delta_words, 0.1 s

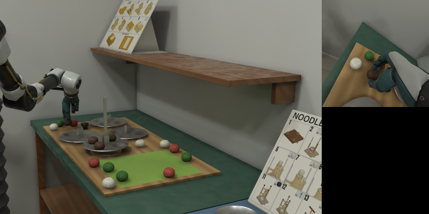R -422 480 1868, 0 100 0, -29 0 96, 29, tips 15 23 124, 23 67 125, 6 67 125, -10 41 58, -22 41 52. Base. Camera 540, 0 22 98, 100 -1 0

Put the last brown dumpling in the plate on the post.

R right 0 tipaway 0 close 15t501506499i500497499m501496499r500500500l501499501 B499502471
